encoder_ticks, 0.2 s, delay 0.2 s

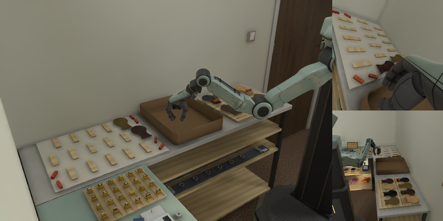R joints 31 49 78 -15 -92 20, 706 -409 162, 0 0 -100, 57 -82 0, 28, tips 20 32 149, 31 80 150, 8 79 150, -13 49 80. Torso joints 564. Base. Camera 1471 671 879, -48 -75 -45, -83 55 -2
2395,2602,2933,1880,1001,2273,28,20,32,149,31,80,150,8,79,150,-13,49,80,564,0,0,2048

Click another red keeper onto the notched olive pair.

2396,2601,2939,1881,997,2272,28,20,32,149,31,80,150,8,79,150,-13,49,79,564,84,0,2044
